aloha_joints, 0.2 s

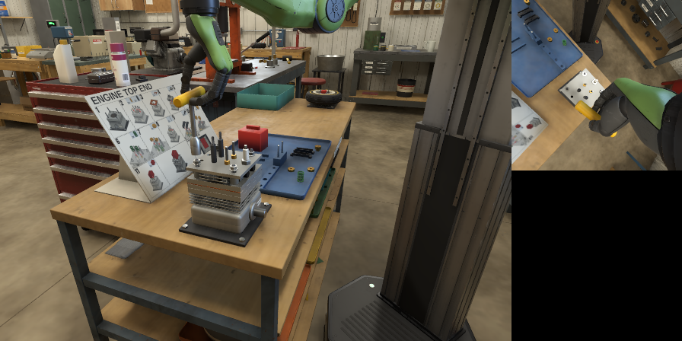R joints 49 -3 61 -111 -137, 637 -174 1120, 45 -37 -81, -60 54 -58, 14, tips 15 33 124, 21 62 125, 4 62 125, -13 60 121. Torso joints 924. Base. Camera 867 413 1240, -49 -77 -42, -84 54 -1
[0.860, -0.046, 1.073, -1.936, -2.390, 0.15, 0.015, 0.033, 0.124, 0.021, 0.062, 0.125, 0.004, 0.062, 0.125, -0.013, 0.060, 0.121, 0.924, 0.000, 0.000, 0.000]

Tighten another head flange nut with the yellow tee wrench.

[0.860, -0.046, 1.075, -1.939, -2.390, 0.00, 0.015, 0.052, 0.117, 0.021, 0.051, 0.121, 0.004, 0.055, 0.122, -0.012, 0.058, 0.121, 0.924, 0.000, 0.000, 0.001]
